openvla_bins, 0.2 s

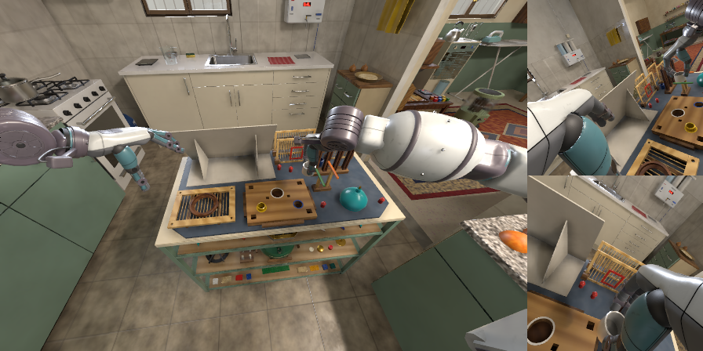R 170 -39 657, 0 69 72, 6 -72 69, 39, tips 21 28 153, 30 88 155, 5 88 154. L -297 -27 514, 26 56 78, -46 78 -41, 119, tips 21 14 152, 30 -130 154, 6 -130 154. Base. Head -14 46. Camera 628, 0 -70 -72

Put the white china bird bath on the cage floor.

95 142 137 128 128 128 52 127 128 128 128 128 128 128 128 128 128 128 128 128 128 128 255 128 128 128 128 128 128 128 128 128 128 128 128 128 128
